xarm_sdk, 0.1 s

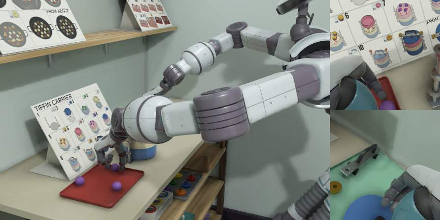R 773 -284 58, 0 1 -100, 99 -17 0, 51, tips 21 22 153, 30 93 155, 6 93 155. L 764 248 29, -12 -25 -96, -99 13 9, 26, tips 21 -26 153, 22 -90 155, 9 -55 93. Base. Camera 280 1416 635, 23 -93 -29, -97 -24 1
right.set_servo_cartesian([773.3, -284.0, 57.9, -179.8, -0.4, 80.3])
right.set_gripper_position(361)
right.move_thumb(21.5, 22.4, 153.1)
right.move_index(29.9, 93.2, 154.7)
right.move_middle(5.8, 93.3, 154.5)
left.set_servo_cartesian([764.3, 248.2, 29.2, 174.7, -15.0, -95.9])
left.set_gripper_position(187)
left.move_thumb(20.8, -25.9, 153.5)
left.move_index(21.8, -90.4, 155.1)
left.move_middle(8.9, -54.5, 92.7)
base.move(0.0, 0.0, 0.0)

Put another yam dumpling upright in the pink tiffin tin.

right.set_servo_cartesian([773.4, -284.1, 57.6, -179.7, -0.3, 80.3])
right.set_gripper_position(359)
right.move_thumb(21.4, 22.7, 153.1)
right.move_index(29.8, 93.0, 155.0)
right.move_middle(5.8, 93.1, 155.2)
left.set_servo_cartesian([764.0, 248.0, 28.8, 174.7, -15.0, -95.9])
left.set_gripper_position(134)
left.move_thumb(21.8, -31.9, 153.5)
left.move_index(22.8, -83.4, 155.1)
left.move_middle(8.9, -54.5, 91.9)
base.move(-0.2, 0.0, 0.0)
